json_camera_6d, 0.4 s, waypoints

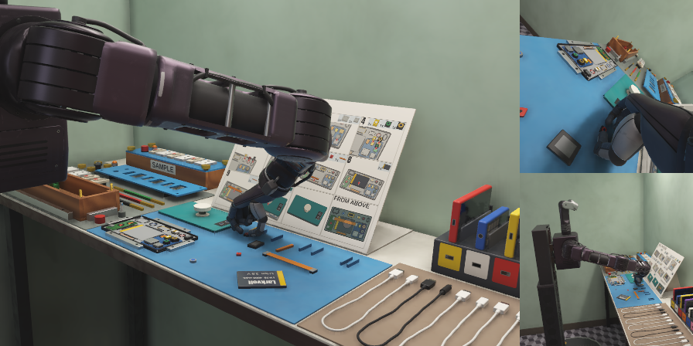R -27 127 1096, -3 97 24, -84 -15 52, 6, tips 15 26 91, 15 53 92, 6 37 62, -8 34 56, -18 33 50. Base. Camera 387, 3 -97 -24
{"arm": {"position": [-0.027, 0.127, 1.096], "rotation": [-0.540, 0.185, -0.821, -0.841, -0.153, 0.519], "gripper": 0.006, "thumb": [0.015, 0.026, 0.091], "index": [0.015, 0.053, 0.092], "middle": [0.006, 0.037, 0.062], "ring": [-0.008, 0.034, 0.056], "little": [-0.018, 0.033, 0.050]}, "base": [0.000, 0.000, 0.000]}

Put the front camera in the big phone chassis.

{"arm": {"position": [-0.027, 0.128, 1.096], "rotation": [-0.540, 0.186, -0.821, -0.841, -0.153, 0.519], "gripper": 0.005, "thumb": [0.015, 0.028, 0.091], "index": [0.015, 0.051, 0.092], "middle": [0.006, 0.037, 0.062], "ring": [-0.008, 0.034, 0.056], "little": [-0.018, 0.033, 0.049]}, "base": [0.000, 0.000, 0.001]}
